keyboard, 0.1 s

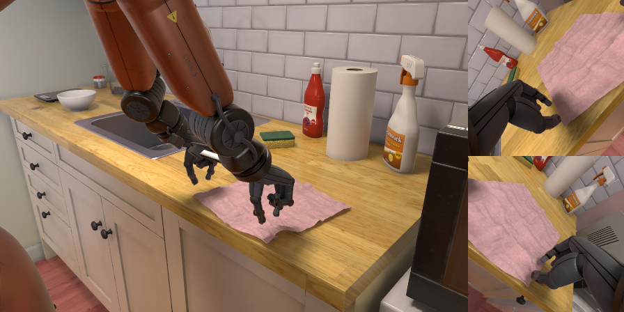R 55 336 564, 0 100 1, 77 -1 63, 11, tips 13 23 104, 13 56 105, 6 36 62, -8 34 55. L -75 336 720, 0 100 0, -77 0 -63, 11, tips 13 -23 104, 13 -56 105, 5 -37 62, -9 -33 56. Camera 385, -1 37 93, 100 2 0

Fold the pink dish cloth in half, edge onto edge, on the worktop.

R> f4 L> f3 e1
